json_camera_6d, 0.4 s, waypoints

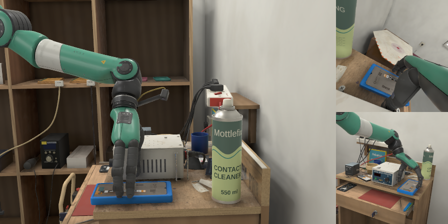R -88 158 840, 2 98 18, -6 18 -98, 104, tips 24 -2 154, 30 125 154, 6 120 155. Camera 340, -2 -98 -18
{"arm": {"position": [-0.088, 0.158, 0.840], "rotation": [0.998, -0.008, -0.057, -0.055, 0.181, -0.982], "gripper": 0.104, "thumb": [0.024, -0.002, 0.154], "index": [0.030, 0.125, 0.154], "middle": [0.006, 0.120, 0.155]}}

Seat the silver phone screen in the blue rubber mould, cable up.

{"arm": {"position": [-0.088, 0.155, 0.839], "rotation": [0.999, -0.008, -0.054, -0.051, 0.181, -0.982], "gripper": 0.108, "thumb": [0.021, -0.008, 0.153], "index": [0.030, 0.121, 0.155], "middle": [0.006, 0.121, 0.155]}}
